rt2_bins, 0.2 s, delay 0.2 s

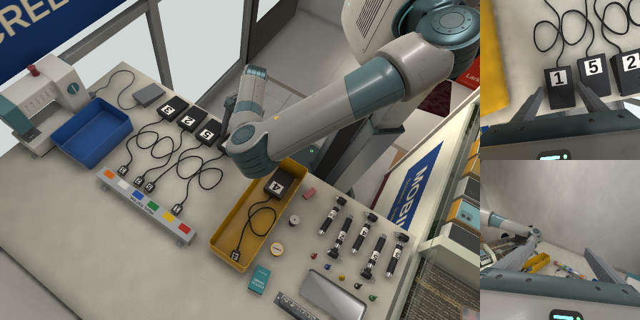R 659 -154 527, 3 99 -13, 99 -4 -14, 128. L 449 82 37, 22 22 -95, 72 -70 0, 85. Camera 553 672 966, -11 -47 -87, -99 11 6

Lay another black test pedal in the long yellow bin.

0 128 128 128 128 128 128 0 128 128 127 128 128 128 87
